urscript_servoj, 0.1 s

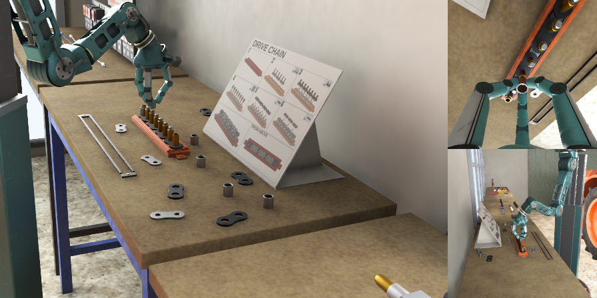R joints 22 13 105 -20 -82 -152, 454 -194 92, 0 -1 -100, -59 80 -1, 17, tips 0 -17 152, 15 8 152, -14 8 152. Torso joints 743. Base. Camera -1065 -699 551, 92 18 -35, 20 -98 4
servoj([0.3871, 0.2214, 1.8270, -0.3525, -1.4268, -2.6589])
rq_move(226)
set_thumb([0.000, -0.017, 0.152])
set_index([0.015, 0.008, 0.152])
set_middle([-0.014, 0.008, 0.152])
set_torso([0.743])
set_base([0.000, 0.000, 0.0000])

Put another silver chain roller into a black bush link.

servoj([0.3863, 0.2209, 1.8161, -0.3531, -1.4191, -2.6524])
rq_move(252)
set_thumb([0.000, -0.008, 0.148])
set_index([0.001, 0.002, 0.145])
set_middle([-0.005, 0.003, 0.147])
set_base([0.000, 0.000, -0.0002])
